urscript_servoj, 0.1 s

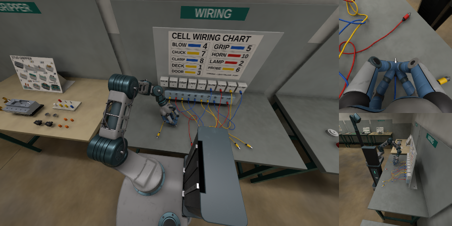R joints 19 79 48 91 51 46 -145, -28 -370 45, -50 34 -80, 87 27 -42, 6, tips 0 -10 154, 6 0 154, 0 15 156, -15 0 156. Torso joints 590. Base. Head -83 52. Camera -51 88 735, 7 -62 -78, -99 -12 0
servoj([0.3356, 1.3757, 0.8452, 1.5927, 0.8854, 0.8025, -2.5261])
rq_move(245)
set_thumb([0.000, -0.010, 0.154])
set_index([0.006, 0.000, 0.154])
set_middle([0.000, 0.015, 0.156])
set_ring([-0.015, 0.000, 0.156])
set_torso([0.590])
set_base([0.000, 0.000, 0.0000])
set_head([-1.4501, 0.9016])

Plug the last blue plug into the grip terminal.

servoj([0.3140, 1.4327, 0.7362, 1.6050, 0.8611, 0.8512, -2.4738])
rq_move(255)
set_thumb([0.000, 0.006, 0.144])
set_index([-0.018, 0.000, 0.134])
set_middle([0.000, -0.016, 0.135])
set_ring([0.016, 0.000, 0.135])
set_base([0.000, 0.000, 0.0003])
